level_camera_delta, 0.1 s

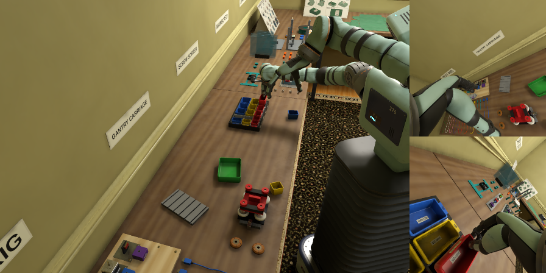R 303 915 1628, 0 100 -9, 18 9 98, 0, tips 12 32 105, 20 45 105, 4 42 105. L 220 471 855, 0 100 0, 98 0 19, 81, tips 13 10 103, 18 -89 104, 3 -90 105. Base. Camera 985, -3 59 81, 100 4 0

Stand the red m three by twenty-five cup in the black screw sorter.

R500506499t500511497i499496499m500494497 L500500500500500500500 B500500500
